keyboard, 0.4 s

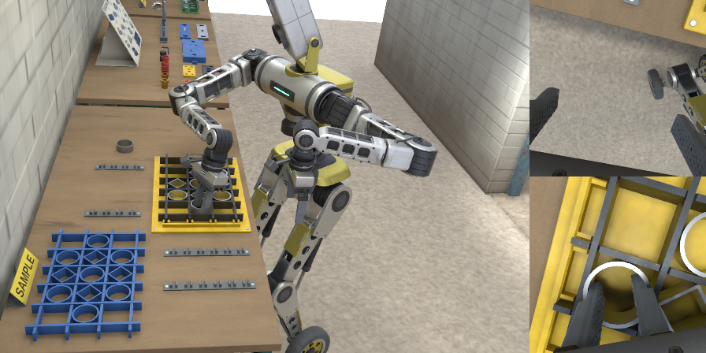R -95 934 1395, -20 97 -16, -62 0 79, 27. L 161 823 1263, 0 100 0, -14 0 99, 110. Base. Camera 975, 5 51 86, 100 -10 0

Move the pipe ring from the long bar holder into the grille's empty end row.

R> f12 z3
